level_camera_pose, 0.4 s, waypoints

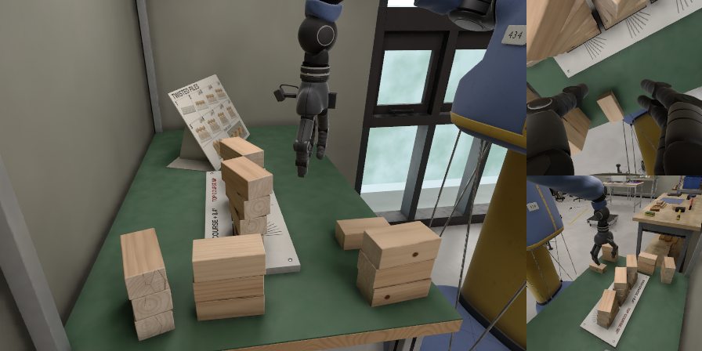R 105 293 710, -1 100 1, 37 0 93, 86, tips 0 -55 177, 15 54 178, -15 53 178. Base. Camera 486, 0 43 90, 100 0 0
R526573428499600501537500593086t500500500i500500500m500500500 B500500500

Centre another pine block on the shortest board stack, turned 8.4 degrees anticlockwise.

R559596414501600500488500599086
